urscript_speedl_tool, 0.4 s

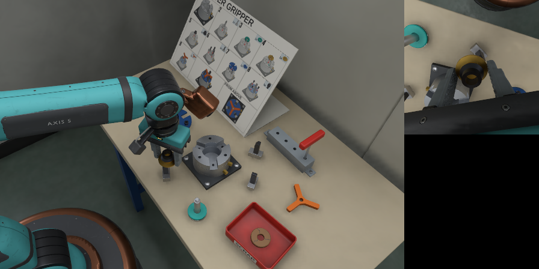R -85 727 497, -1 100 1, -91 -1 42, 48. Camera 840, 0 79 62, 100 0 0

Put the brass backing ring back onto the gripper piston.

speedl(in_tool([0.091, -0.169, 0.005, 0.00, 0.00, 0.00]), a=5)
rq_move(166)
